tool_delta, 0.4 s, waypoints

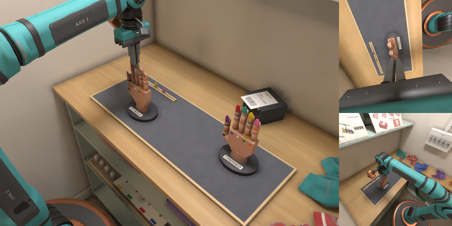R -119 514 863, 0 100 0, -72 0 -70, 5. Camera 1604, 0 66 75, 100 0 0

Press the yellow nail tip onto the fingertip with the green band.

R500500490501500501510
